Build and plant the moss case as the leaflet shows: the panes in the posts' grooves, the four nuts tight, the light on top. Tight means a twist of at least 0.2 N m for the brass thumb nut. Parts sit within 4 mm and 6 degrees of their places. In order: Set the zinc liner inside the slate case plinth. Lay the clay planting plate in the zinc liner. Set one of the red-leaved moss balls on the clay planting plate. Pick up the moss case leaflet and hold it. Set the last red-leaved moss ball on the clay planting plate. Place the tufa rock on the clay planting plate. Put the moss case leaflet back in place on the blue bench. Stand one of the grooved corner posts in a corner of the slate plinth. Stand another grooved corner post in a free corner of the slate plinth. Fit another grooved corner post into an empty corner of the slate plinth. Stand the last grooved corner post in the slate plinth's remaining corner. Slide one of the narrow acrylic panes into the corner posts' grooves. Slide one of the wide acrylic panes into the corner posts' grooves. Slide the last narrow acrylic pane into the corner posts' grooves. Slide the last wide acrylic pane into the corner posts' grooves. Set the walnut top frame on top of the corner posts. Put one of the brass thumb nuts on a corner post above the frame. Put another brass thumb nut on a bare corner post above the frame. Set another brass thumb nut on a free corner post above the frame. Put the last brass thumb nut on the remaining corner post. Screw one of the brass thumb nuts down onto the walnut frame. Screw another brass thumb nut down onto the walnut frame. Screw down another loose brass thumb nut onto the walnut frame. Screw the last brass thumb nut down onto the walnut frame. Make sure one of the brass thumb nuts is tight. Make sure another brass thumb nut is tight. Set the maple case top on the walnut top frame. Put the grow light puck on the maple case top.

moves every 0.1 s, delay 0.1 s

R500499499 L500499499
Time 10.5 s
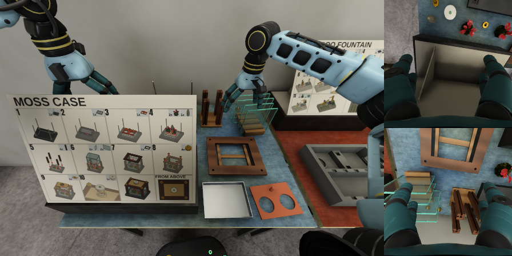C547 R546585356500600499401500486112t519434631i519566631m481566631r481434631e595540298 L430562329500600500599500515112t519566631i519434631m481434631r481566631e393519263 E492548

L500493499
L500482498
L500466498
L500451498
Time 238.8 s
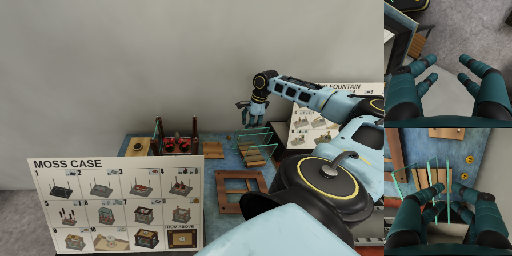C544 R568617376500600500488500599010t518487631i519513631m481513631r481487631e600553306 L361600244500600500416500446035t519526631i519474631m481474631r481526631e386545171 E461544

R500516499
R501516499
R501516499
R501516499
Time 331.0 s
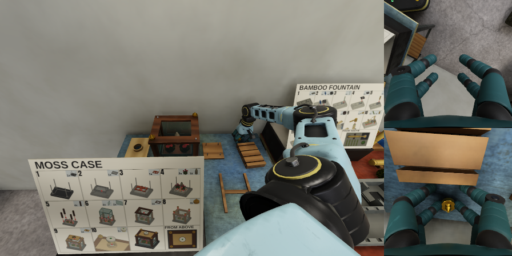C544 R571660387500600500402500481036t518474631i519526631m481518631r481482631e584568322 L361601244500600500416500446035t519526631i519474631m481474631r481526631e386545171 E461544

hold
R500487498
R497474497
R489459492500501500500
R478450487500502500500
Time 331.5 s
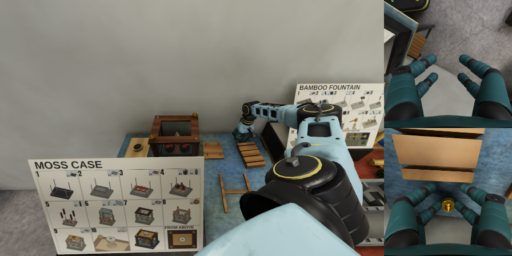C544 R571656387500600500402500482036t518474631i519526631m481518631r481482631e586566321 L361601244500600500416500446035t519526631i519474631m481474631r481526631e386545171 E461544

R466448480500503500500
R457451475500503500500
R451453472500504501500
R449455470500504501500
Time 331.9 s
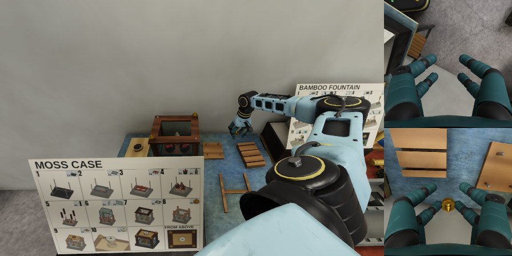C544 R560640381500600500401501484036t518474631i519526631m481518631r481482631e591558317 L361601244500600500416500446035t519526631i519474631m481474631r481526631e386545171 E461544

R448455470500504501500
R448456469499504500500
R447457469499504500500
R446458469499504500500
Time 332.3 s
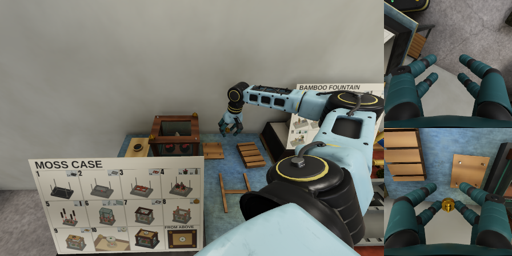C544 R543626372500600500401500489036t518474631i519526631m481518631r481482631e593554316 L361601244500600500416500446035t519526631i519474631m481474631r481526631e386545171 E461544

R446459469500504501500
R445460469500504501500
R445461468500505501500e478510521
R445463469500505500500e471510524
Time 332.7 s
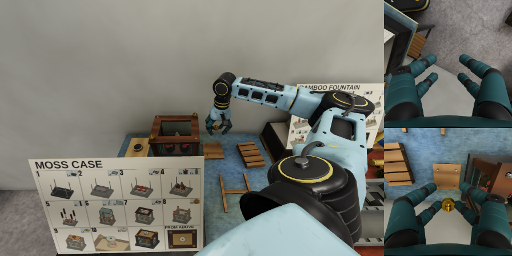C544 R525612362500600501400500494036t518474631i519526631m481518631r481482631e590556319 L361601244500600500416500446035t519526631i519474631m481474631r481526631e386545171 E461544

R447473470500504500500
R452486472500504500500
R465504480
R481516488
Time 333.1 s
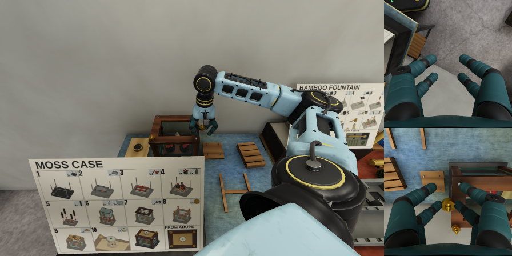C544 R509605353501600501400501499036t518474631i519526631m481518631r481482631e581559326 L361601244500600500416500446035t519526631i519474631m481474631r481526631e387545171 E461544

R493517494
hold
hold
hold
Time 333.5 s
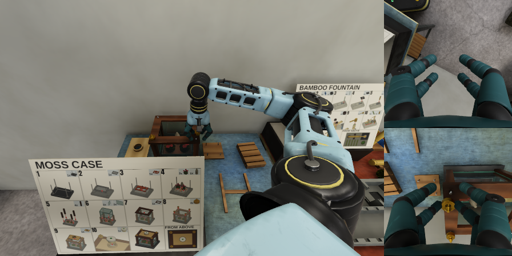C544 R505609351500600501400500500036t518474631i519526631m481518631r481482631e578562328 L361601244500600500416500446035t519526631i519474631m481474631r481526631e387545171 E461544

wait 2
R500501498
R499502496
R498503495499500501500
R498504494
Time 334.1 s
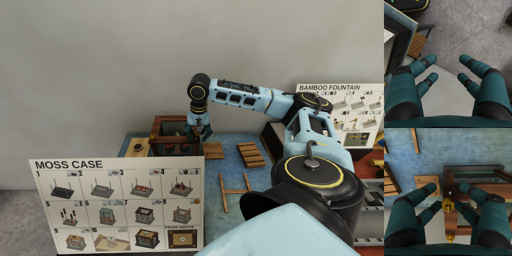C544 R505610351500600501400500500036t518474631i519526631m481518631r481482631e578562328 L361601244500600500416500446035t519526631i519474631m481474631r481526631e387545171 E461544

R498504494
R498504494
R499505495
R499506496
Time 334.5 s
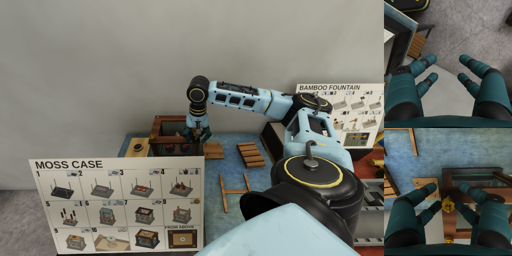C544 R504611349499600500400499500036t518474631i519526631m481518631r481482631e578562328 L361601244500600500416500446035t519526631i519474631m481474631r481526631e387545171 E461544

R500506498
R500506499
R501504499
hold
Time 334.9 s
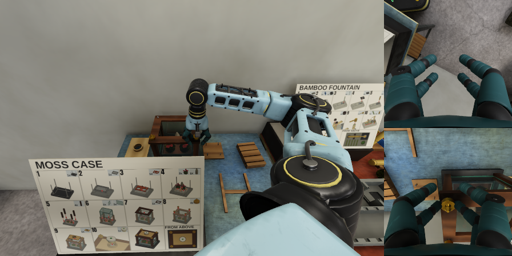C544 R504613348500600500400500500036t518474631i519526631m481518631r481482631e578563328 L361601244500600500416500446035t519526631i519474631m481474631r481526631e387545171 E461544

hold
R499502500500506500500
R498502500500515500500
R495502501499531500500
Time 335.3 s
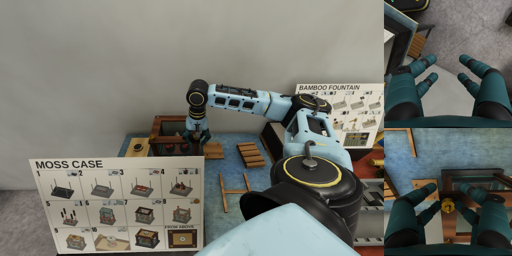C544 R504614349499600500400499501036t518474631i519526631m481518631r481482631e578563328 L361601244500600500416500446035t519526631i519474631m481474631r481526631e386545171 E461544

R493502502499546500500
R492502504499560500500
R492502506500566500500e490503505
R493502506500558500500e493501504
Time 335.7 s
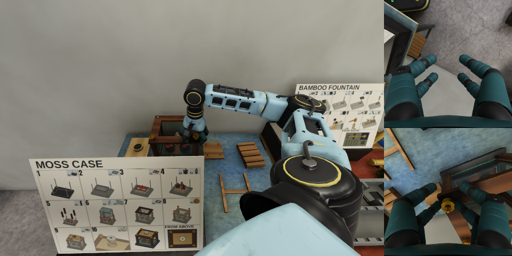C544 R501614349500600500410500543036t518474631i519526631m481518631r481482631e575564329 L361601244500600500416500446035t519526631i519474631m481474631r481526631e386545172 E461544

R496501505500545501500
R498501503500527501500
hold
hold
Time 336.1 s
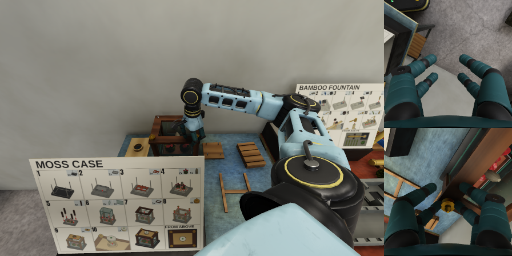C544 R500614351500600500445500584036t518474631i519526631m481518631r481482631e573564330 L361601244500600500416500446035t519526631i519474631m481474631r481526631e387545172 E461544

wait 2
Rm500490497r500511497
Rm500497499r500504499
Rm500501500r500499500
Rt500502500i500497500
hold
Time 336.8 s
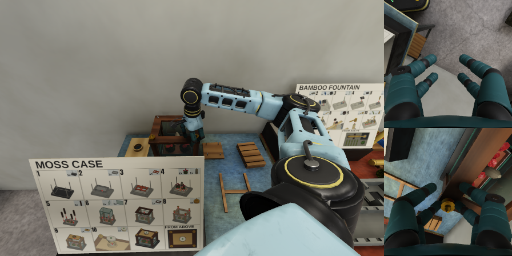C544 R499614351500600500449500586036t518474631i519526631m481519631r481481631e573564330 L361601244500600500416500446035t519526631i519474631m481474631r481526631e386545171 E461544

Ri500498500m500499500r500501500
R501500499
Rr500502500
hold
Rm500498499
Rr500502499
R502501500
Rr500503499
Rm500498500
hold
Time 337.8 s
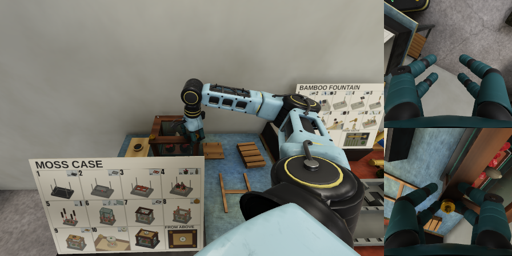C544 R500614351500600500449500586032t518476631i519524631m481519631r481480631e574564330 L361601244500600500416500446035t519526631i519474631m481474631r481526631e387545171 E461544

hold
R501490500t500498500i500502500m500499499r500501499
R501480500m500500499r500500499
R498470500500501500500
R493469500
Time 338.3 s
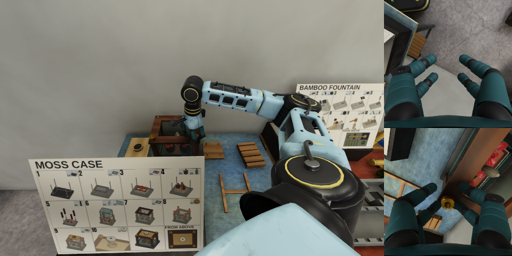C544 R500611351500600500449500586035t518474631i519525631m481519630r481480631e573564330 L361601244500600500416500446035t519526631i519474631m481474631r481526631e387545171 E461544

R479481501500502500500m500506501r500494501
R467496502500502500500m500507501
R464507503500503500500
R469510502r500497500
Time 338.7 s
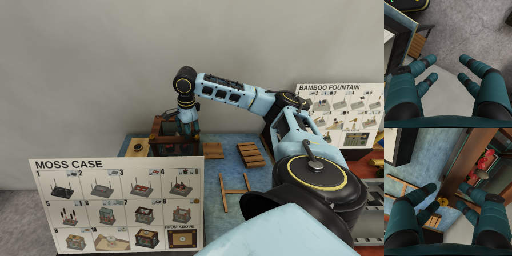C544 R493605352500600500451500587035t518474631i519526631m481524631r481476631e567564333 L361601244500600500416500446035t519526631i519474631m481474631r481526631e386545171 E461544

R481508501
hold
R498501499
hold
